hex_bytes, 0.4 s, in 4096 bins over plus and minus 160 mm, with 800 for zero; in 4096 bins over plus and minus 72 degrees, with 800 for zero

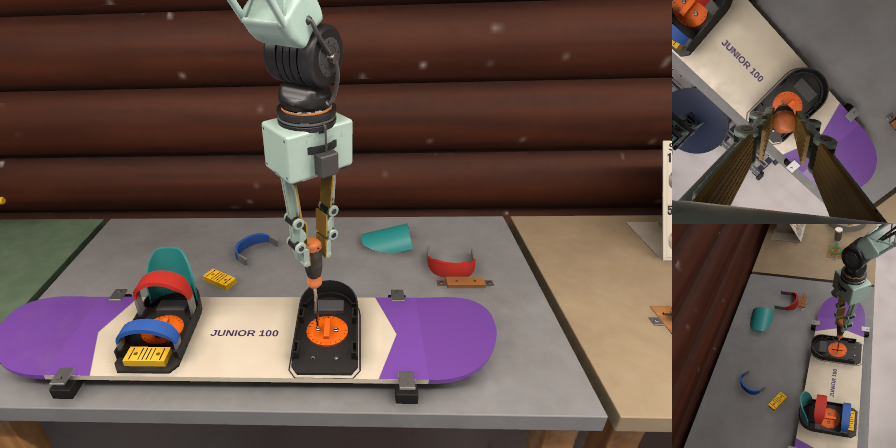R -56 469 711, -2 100 5, 82 -1 58, 32. Camera 717, -2 51 86, 100 3 0

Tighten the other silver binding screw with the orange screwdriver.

80381B81783580A43DE75
